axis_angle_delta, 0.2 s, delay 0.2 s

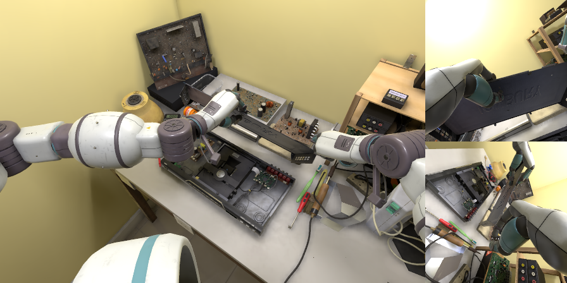R 438 -616 958, 33 -34 -88, 71 70 -1, 19, tips 21 33 153, 29 60 147, 6 83 155. L 621 -384 995, 45 -44 -78, -53 57 -63, 0, tips 29 -48 153, 37 -66 155, 5 -65 153. Camera 67 -283 1589, 61 -1 -79, -14 -99 -9

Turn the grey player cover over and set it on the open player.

right position: -1.0 -1.8 -2.1; rotation: 0.73 0.68 -0.05 23.7; gripper: 3.0; thumb: 0.0 0.0 0.0; index: 0.1 2.3 0.8; middle: 0.0 0.0 0.0
left position: -3.7 2.0 0.7; rotation: -0.69 -0.73 0.04 16.0; gripper: 0.1; thumb: -0.3 -2.8 -1.2; index: -0.8 1.8 -0.8; middle: 0.1 0.7 -0.3
